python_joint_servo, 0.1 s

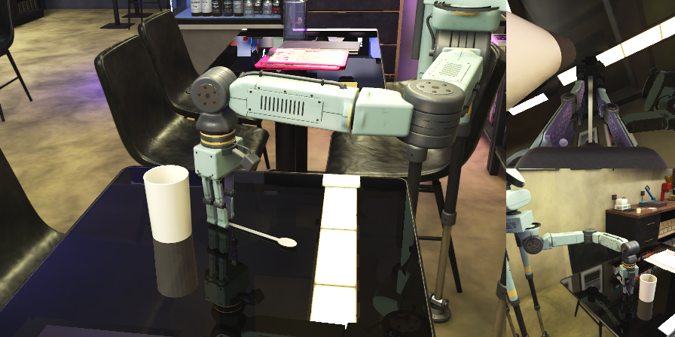R joints -24 87 85 88 -87 -95 18, 761 -191 22, 0 0 -100, -99 -15 0, 20. Torso joints 584. Camera 1385 518 556, -64 -64 -42, -70 72 -3
arm.servo_j([-0.419, 1.525, 1.485, 1.530, -1.523, -1.656, 0.315])
arm.gripper.move(0.020)
torso.move(0.584)

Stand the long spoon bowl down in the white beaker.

arm.servo_j([-0.419, 1.518, 1.491, 1.530, -1.515, -1.651, 0.316])
